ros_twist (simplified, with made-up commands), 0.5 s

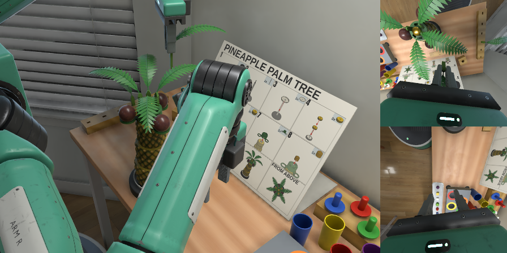R 327 -522 242, 0 0 -100, 98 18 0, 51. L 483 -202 351, -1 1 -100, 43 90 0, 10. Camera -1 -835 727, 52 60 -61, 76 -65 0

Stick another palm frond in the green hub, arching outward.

right_twist: {linear: {x: 0.000, y: 0.000, z: 0.000}, angular: {x: 0.00, y: 0.00, z: 0.00}}
right_gripper: {position: 0.051}
left_twist: {linear: {x: -0.114, y: -0.072, z: 0.071}, angular: {x: 0.00, y: -0.02, z: -1.04}}
left_gripper: {position: 0.000}
